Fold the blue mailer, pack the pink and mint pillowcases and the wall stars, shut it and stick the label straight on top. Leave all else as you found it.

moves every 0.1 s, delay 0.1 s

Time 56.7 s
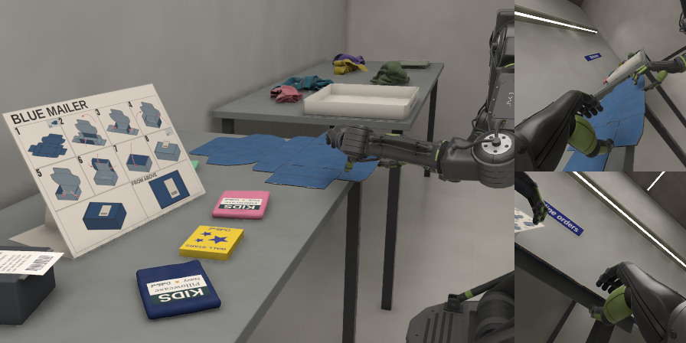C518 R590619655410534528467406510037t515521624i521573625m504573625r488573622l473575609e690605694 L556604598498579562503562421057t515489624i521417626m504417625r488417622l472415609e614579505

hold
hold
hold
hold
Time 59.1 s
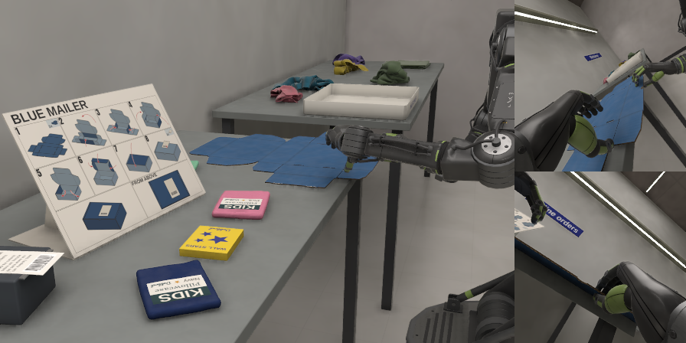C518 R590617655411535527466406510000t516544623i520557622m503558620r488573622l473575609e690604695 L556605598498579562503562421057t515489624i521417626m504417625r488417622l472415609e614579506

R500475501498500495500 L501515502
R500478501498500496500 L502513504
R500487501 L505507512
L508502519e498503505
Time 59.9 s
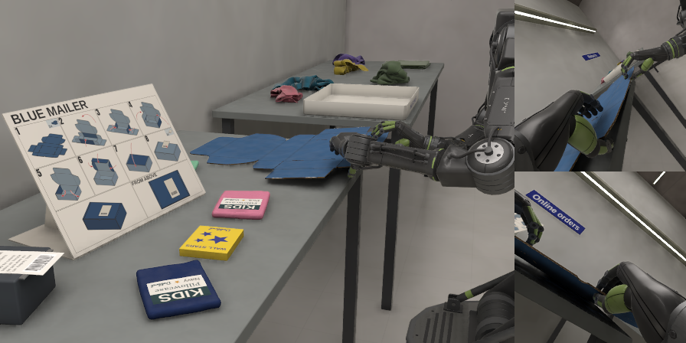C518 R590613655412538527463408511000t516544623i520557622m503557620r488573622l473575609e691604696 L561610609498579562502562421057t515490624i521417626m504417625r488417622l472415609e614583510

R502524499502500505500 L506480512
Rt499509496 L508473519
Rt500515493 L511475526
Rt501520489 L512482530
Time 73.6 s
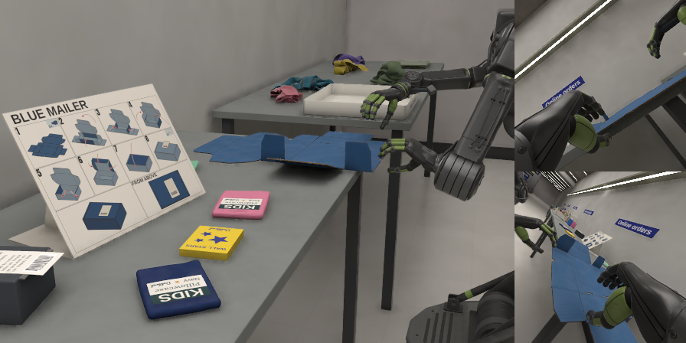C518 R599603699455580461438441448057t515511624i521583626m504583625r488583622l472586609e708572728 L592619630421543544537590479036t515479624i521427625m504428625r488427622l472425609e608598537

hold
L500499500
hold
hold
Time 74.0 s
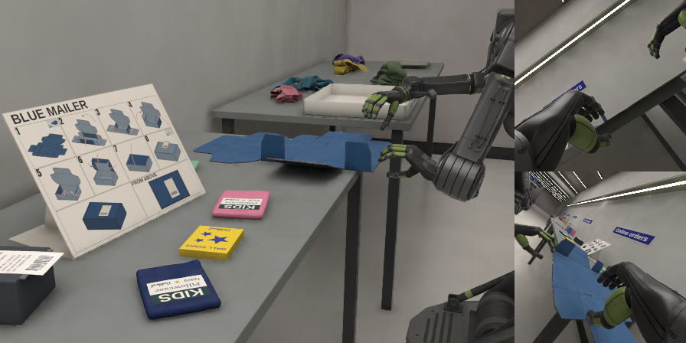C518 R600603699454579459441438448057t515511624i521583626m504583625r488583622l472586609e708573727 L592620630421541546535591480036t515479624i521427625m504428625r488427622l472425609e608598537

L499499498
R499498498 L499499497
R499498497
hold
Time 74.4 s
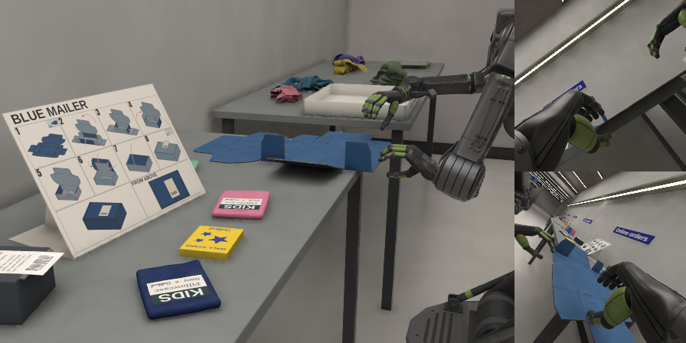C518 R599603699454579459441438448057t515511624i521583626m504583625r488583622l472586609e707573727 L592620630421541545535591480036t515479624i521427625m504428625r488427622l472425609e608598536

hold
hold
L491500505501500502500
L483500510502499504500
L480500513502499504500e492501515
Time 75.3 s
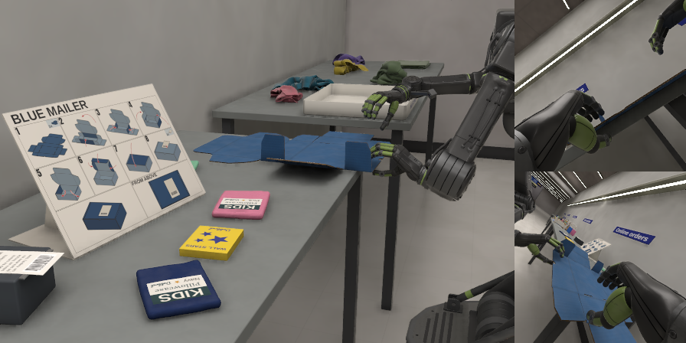C518 R599603699454579459441439448057t515511624i521583626m504583625r488583622l472586609e707573727 L583620636418534545530594484036t515479624i521427625m504428625r488427622l472425609e605598543

hold
hold
Lt501491500i500507500m500507500
Lt502483499i501507500m500510498
Lt502481498i501513497m500512495
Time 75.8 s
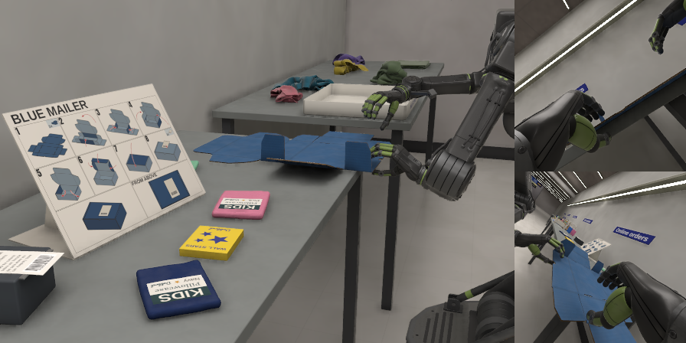C518 R599603698454579459441438448057t515511624i521583626m504583625r488583622l472586609e707573727 L583620636418534545530594483023t516471624i521432626m504433625r488427622l472425609e605598542

Lt503481497i500513497m500512495
Lt502485496i499512496m500511495
Lt502486495i499511495m500509496
Lt502480492i499512495m501510495
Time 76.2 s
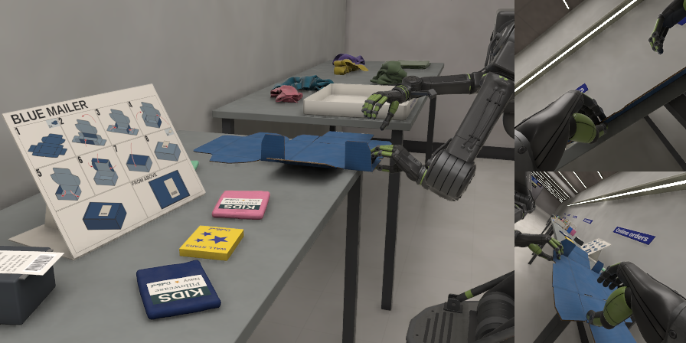C518 R599603698454579459441438448057t515511624i521583626m504583625r488583622l472586609e707573727 L583620636418534545530594483000t517458623i521443622m504443620r488427622l472425609e605598542

Lt503476489
Lt502476489i500509496
Lt501475488
Li499510496
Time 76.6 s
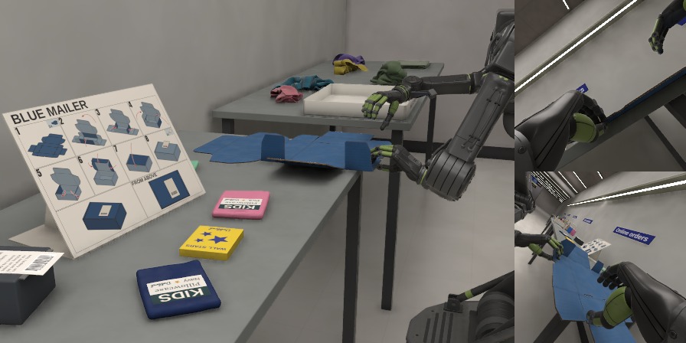C518 R599603698454579459441438448057t515511624i521583626m504583625r488583622l472586609e707573727 L583620635417534545529594483000t518457623i522444622m505443620r488427622l472425609e605598542

Lt500474487
R500500499 L500498500
R500506500 L499489500499500498500
R501512500500499500500 L499479500499500496500
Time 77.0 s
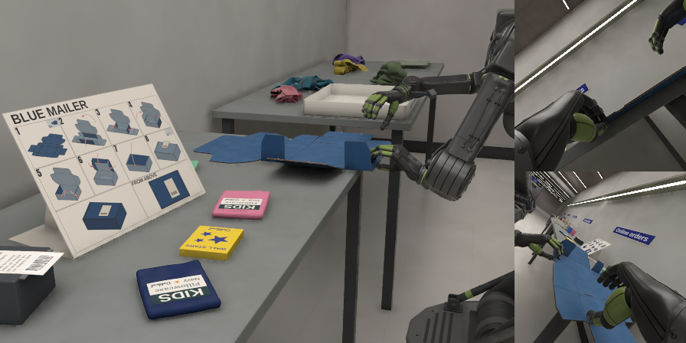C518 R599604699454579459441438448057t515511624i521583626m504583625r488583622l472586609e707574727 L583618636418535545530594483000t517456623i521443623m505443620r488427622l472425609e605597542

R502515500e499506497 L499475499499500495500
R501515499 L499476499498500495500
R497509491 L500485499
R493503482
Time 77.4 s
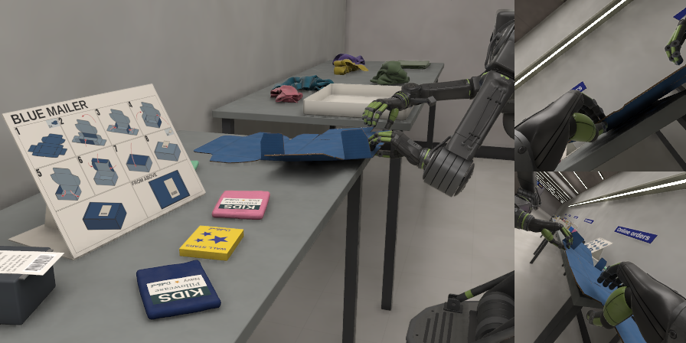C518 R600610697454579459441438448057t515511624i521583626m504583625r488583622l472586609e707577725 L583609636420541544536591480000t517456623i521443623m505443621r488427622l472425609e603595539

R491499478 L500499499501500500500
R491499478500499500500 L500503499
R494497485 L500520499502500504500e504504507
R496492491 L501536499503500507500e508508512
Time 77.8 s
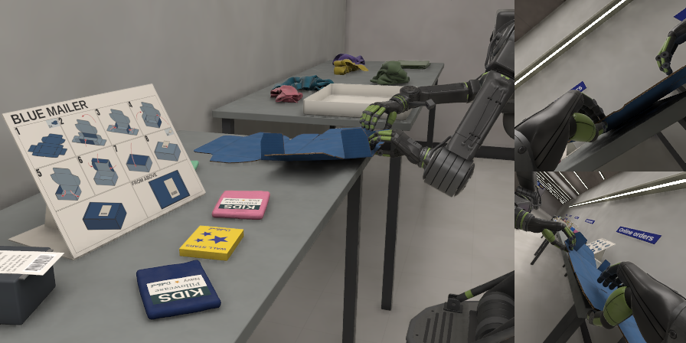C518 R596610689454579459442438447058t514510624i521583626m504583625r488583622l472586609e703579725 L583613635419538544534592482000t517456623i521443623m505443621r488427622l472425609e603596540

R496482488 L502528500
R493473482 L502510500501500501500
R490473475
R488480470t501501501e484492508 L500501499
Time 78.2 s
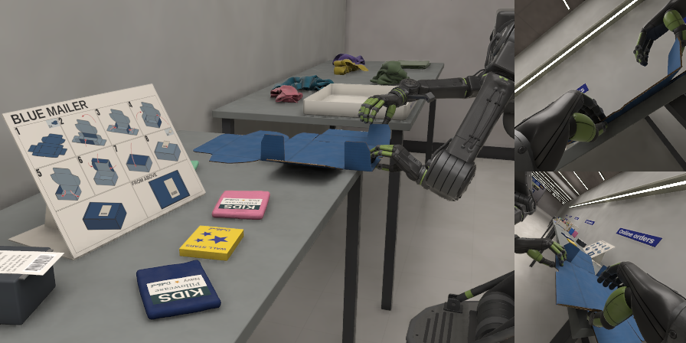C518 R593601682455579458442438447058t515509624i521583626m504583625r488583622l472586609e700576727 L583620636417533545529594484000t517456623i521443623m505443621r488427622l472425609e606598543

R486490468e480498505
R486498467t501503501e478506499 L500500499
R486508467t501504500
R487516470t501504500
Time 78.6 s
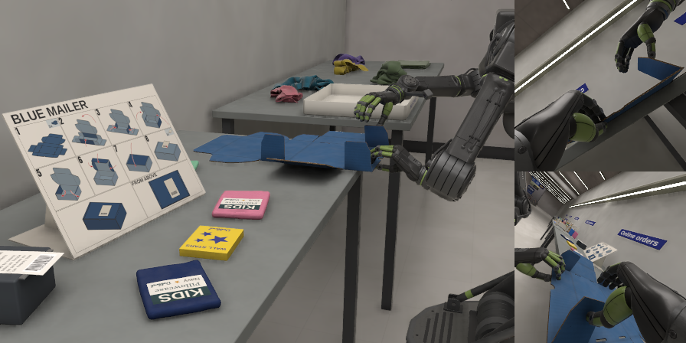C518 R587600669454579458442438447058t515509625i521583626m504583625r488583622l472586609e691578728 L583620636417534545530594484000t517456623i521443623m505443621r488427622l472425609e606598543

R490525475
R493528482
R497518490t500501499
R499506496
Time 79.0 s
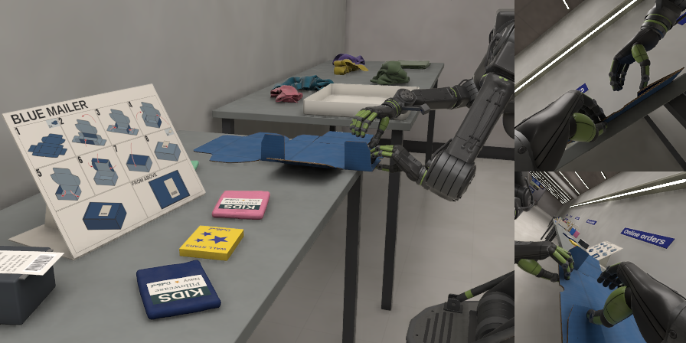C518 R583609661454579458442438447053t515515624i521583626m504583625r488583622l472586609e687584722 L583620635417534545530594483000t517456623i521443623m505443621r488427622l472425609e606598543

hold
Rt501496500
R500499500500500500500t501495501
R504482507t501494501 L500494500500501499500
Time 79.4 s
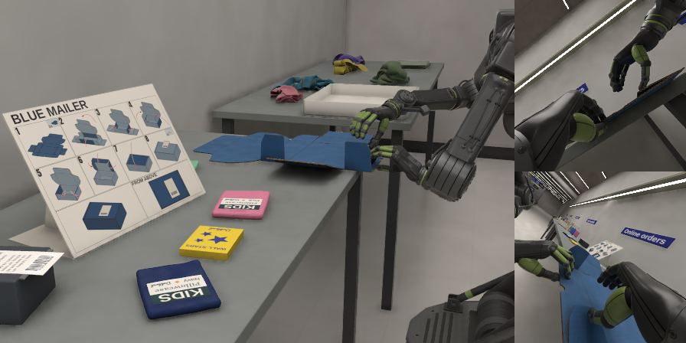C518 R583609661454579459442439447053t515515624i521583626m504583625r488583622l472586609e687584723 L583620635417534545530594484000t517456623i521443623m505443620r488427622l472425609e606598543

R508462516t501494501 L500491500500500498500
R511452524t500496500 L499489499499500498500
R511454527t500499500 L499489499499500498500
R501465533500501500500t500501500 L499489499499500498500
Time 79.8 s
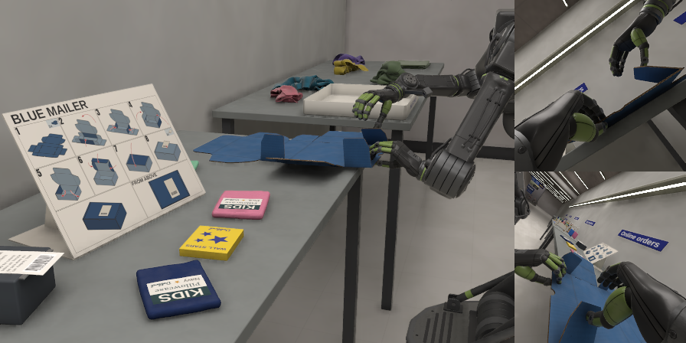C518 R587592671454579459442438447059t515509624i521583626m504583625r488583622l472586609e692573730 L583616636418536545532593482000t517456623i521443623m505443620r488427622l472425609e604597541

R488479538500503500500 L500490500500500498500
R476494540500505500500e490499501 L500490500500500498500
R468505539500506500500t499501500e482506497 L499489499499500498500
R465510538500506500500e477510494 L499489499499500498500
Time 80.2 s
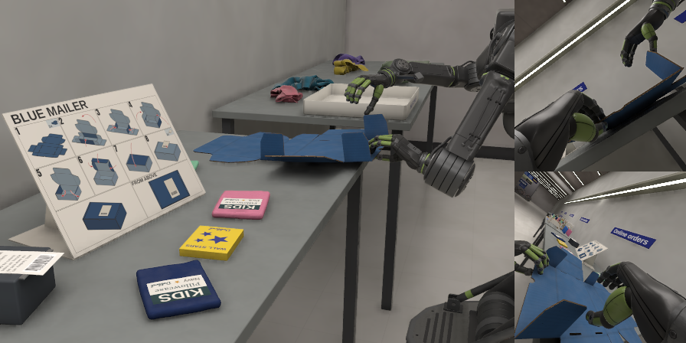C518 R578588688452579462438439451058t515510625i521583626m504583625r488583622l472586609e688572731 L583612636420539544535592481000t517456623i521443623m505443620r488427622l472425609e603596540

R465511538500506500500e475511492 L499489499500500498500
R466510538500507500500e473508492 L499489500500500498500
R465510538500507500500e471506492 L500489500499500498500
R465510538501507500500e468504492 L500489499
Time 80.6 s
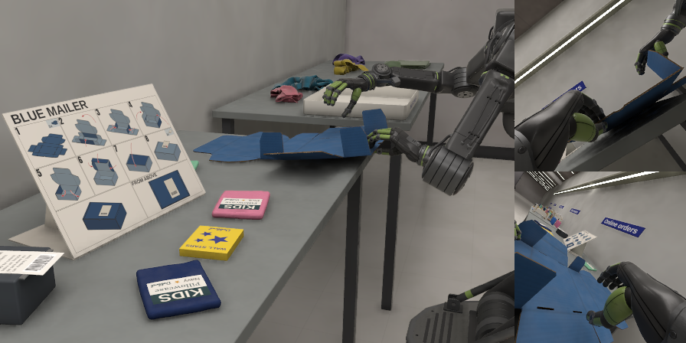C518 R563593706449579466434438457057t515510624i521583626m504583625r488583622l472586609e676576728 L583608636421542544537591480000t517456623i521443623m505443620r488427622l472425609e602595539

R466511538501506500500e465502490 L500490499500500498500
R466511538501506501500e463498489 L500489499500500498500
R467514536500507501500 L500489499499500498500
R475527526500506500500 L500489499
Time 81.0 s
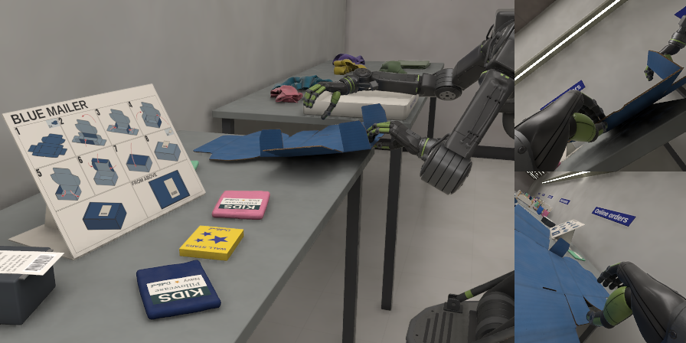C518 R548599723445578471431438463057t515510624i521583626m504583625r488583622l472586609e659576723 L582604636422545544540589479000t517456623i521443623m505443620r488427622l472425609e601594538

R484536512 L500490499500500499500
R489527495 L501493499500500499500
R490510481501501500500
R491501476
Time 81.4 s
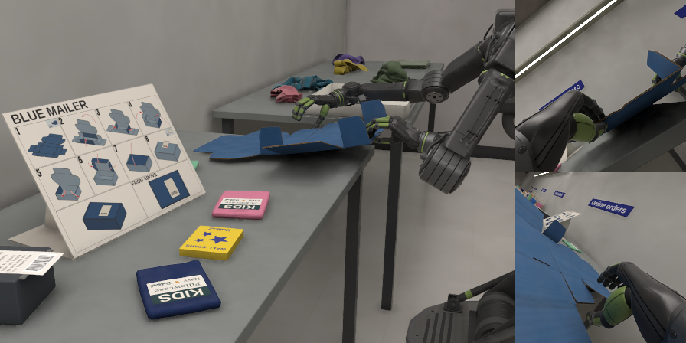C518 R542610722445579472430438465057t515510624i521583626m504583625r488583622l472586609e651578717 L582601636423546543541589478000t517456623i521443623m505443620r488427622l472425609e601593538

R492499476 L501502499
R495498484 L501518499502500503500e503502503
R498497493t501501500 L503535498503500506500e507507506
R499496497 L504544498503500508500e511511509
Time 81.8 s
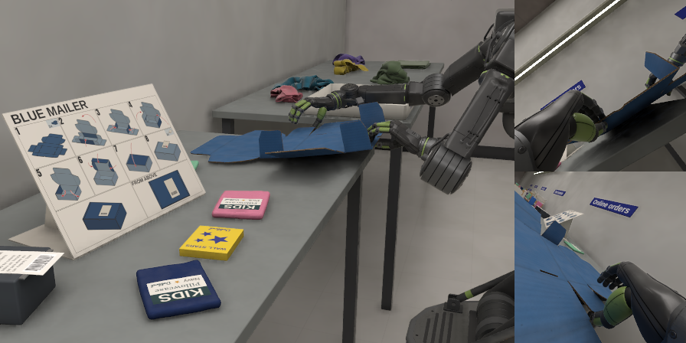C518 R539610716445579473429438465057t514510624i521583626m504583625r488583622l472586609e651579715 L583609636420541544537591481000t517456623i521443623m505443620r488427622l472425609e602595539

R499494496t502501500 L503541499503500508500e512511511
R497483490 L502525499e507507508
R494474482t502501500 L501508499501500501500
R491473475t502501500e499492506
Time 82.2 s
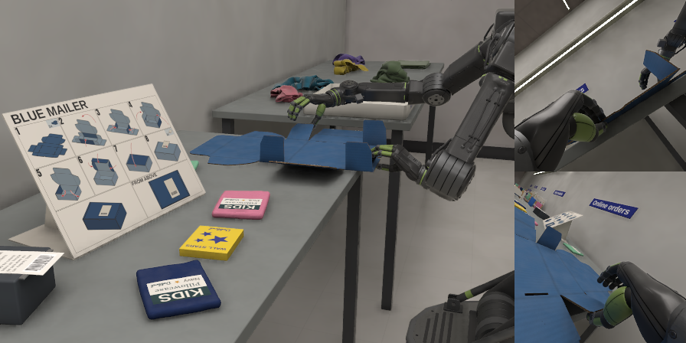C518 R537604712445579473429438465057t515510624i521583626m504583625r488583622l472586609e651578716 L583620636417533545529594484000t517456623i521443623m505443620r488427622l472425609e606598543

R489479471
R487489468
R486498465
R487508466500500500500
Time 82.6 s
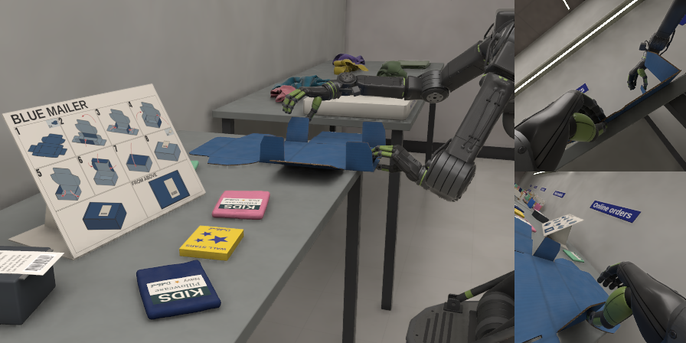C518 R531599699445579473429438465057t515511624i521583626m504583625r488583622l472586609e648577715 L583620636417534545529594484000t517456623i521443623m505443620r488427622l472425609e606598543

R488517470
R490526476
R493528482
R497518490
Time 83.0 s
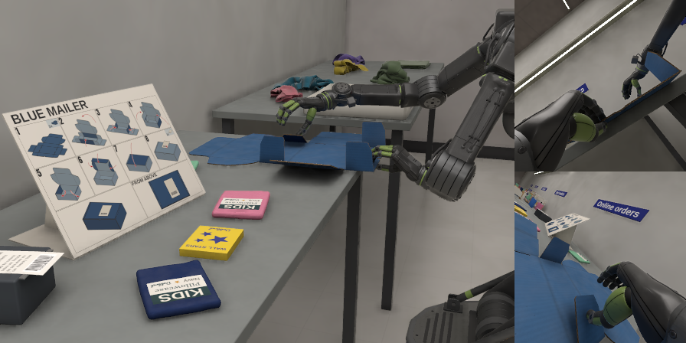C518 R527609688445579473429439465056t516511624i521583626m504583625r488583622l472586609e643581707 L583620636417534545529594484000t517456623i521443623m505443620r488427622l472425609e606598543

R500505496
hold
Rt500498500
R500497500
R497479504500497500500t500497500 L501496499500500499500
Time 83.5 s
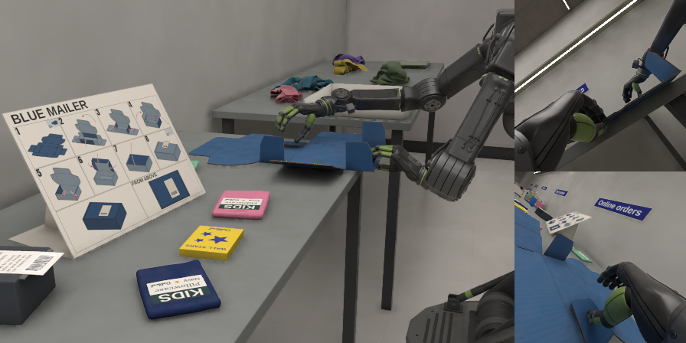C518 R527610687445579473429439465055t515513624i521583626m504583625r488583622l472586609e643582706 L583620636417534545529594484000t517456623i521443623m505443620r488427622l472425609e606598543

R496459511500494500500e491477514 L500493499499500498500
R503454524500495500500 L500491500
R512462536 L500490500500500498500
R517473544t500501500 L501490500
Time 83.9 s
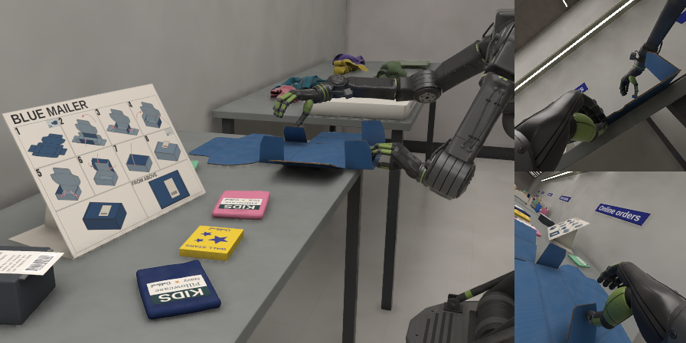C518 R526595695447579470431439461057t515510624i521583626m504583625r488583622l472586609e642573714 L583618635418536545531593483000t517456623i521443623m505443620r488427622l472425609e605597541

R520483548 L501491500500501499500
R526493545501499500500 L500492500500501498500
R534499539502498499500e524496519 L500491499500500498500
R543502528502497497500e533498522 L501491499499500499500
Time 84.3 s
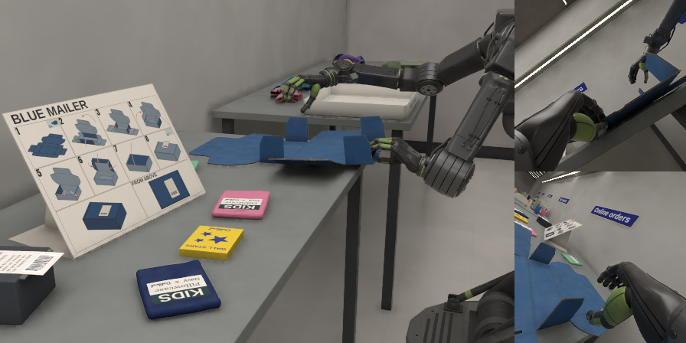C518 R537590714447580470431439460057t515511624i521583626m504583625r488583622l472586609e650570721 L583614636419538545534592482000t517456623i521443623m505443620r488427622l472425609e604596540

R550502520503496495500 L501491499499500499500
R552501515503496495500 L500491499500500498500
R552500514503496495500 L500490499500500498500
R551500513503496495500 L500491499
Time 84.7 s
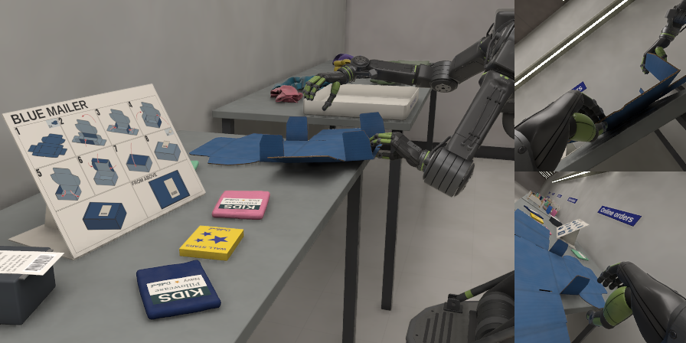C518 R558591724454584471430446454057t515511624i521583626m504583625r488583622l472586609e668570730 L583611636420540545536592481000t517456623i521443623m505443620r488427622l472425609e603595539

R551503513503496495500 L500491499500500498500
R545515510503496495500e536493509 L500491500
R539528506502497496500e531498504 L500491499500500499500
R529540501e523507497 L499491499500500498500
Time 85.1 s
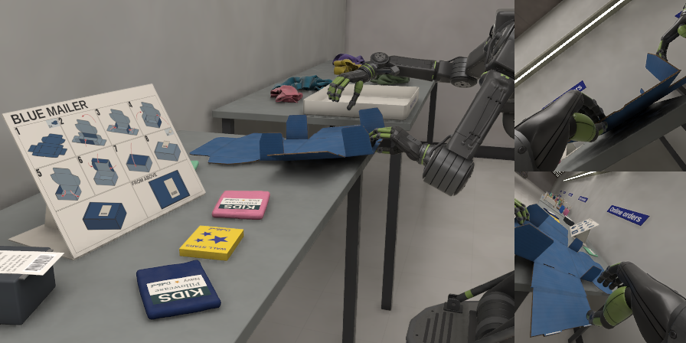C518 R579596729462588472429453448057t515511624i521583626m504583625r488583622l472586609e685567734 L583607636421542544537591481000t517456623i521443623m505443620r488427622l472425609e602595539

R519544497 L499492499
R507529488498500502500 L500495499500500499500
R498509480496500506500
R494498476495500508500
